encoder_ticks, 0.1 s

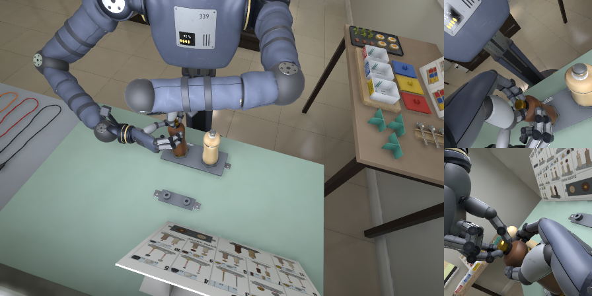R joints 17 55 -52 111 154 -38 -22, 348 -56 150, -50 86 0, 86 50 1, 47, tips 15 14 124, 24 75 126, 7 75 125, -10 43 56, -22 41 51. L joints 89 1 -93 87 125 -98 -108, 345 -54 186, -1 0 -100, 97 -25 0, 11, tips 15 -33 124, 24 -59 125, 6 -59 124, -10 -43 56, -22 -41 51. Torso joints 767. Base. Camera 788 42 711, -55 8 -83, 1 100 9
2241,2673,1451,3306,3799,1615,1801,47,15,14,124,24,75,126,7,75,125,-10,43,56,-22,41,51,3060,2064,985,3039,3465,931,824,11,15,-33,124,24,-59,125,6,-59,124,-10,-43,56,-22,-41,51,767,0,0,2048

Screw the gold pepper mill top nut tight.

2243,2675,1451,3308,3799,1615,1804,32,17,47,116,22,58,122,6,58,119,-10,42,56,-21,41,51,3077,1989,970,3025,3404,806,592,0,14,-47,119,22,-51,122,6,-53,122,-11,-42,56,-21,-41,51,765,0,0,2048
